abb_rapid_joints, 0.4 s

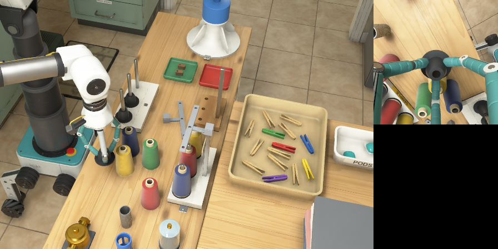R joints 66 84 -79 123 80 -80 -78, 422 -444 149, 1 0 -100, -46 89 0, 29, tips 0 -19 199, 18 10 199, -19 11 199. Torso joints 462. Base. Camera 778 -1217 1214, -10 65 -75, 98 19 3
MoveAbsJ [65.8,84.4,-79.2,123.1,79.9,-79.9,-77.8], vmax, fine, tool0;
g_MoveTo 28.5;
Set_thumb [0.0,-19.2,199.0];
Set_index [17.6,10.4,199.4];
Set_middle [-19.3,11.3,199.1];
Set_torso [462.3];
Set_base [0.0,0.0,0.0];

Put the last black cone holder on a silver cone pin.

MoveAbsJ [70.3,75.4,-80.2,133.5,79.5,-86.5,-59.2], vmax, fine, tool0;
g_MoveTo 13.7;
Set_thumb [0.0,-7.6,195.7];
Set_index [1.3,0.8,193.7];
Set_middle [-2.4,3.1,194.1];
Set_torso [463.4];
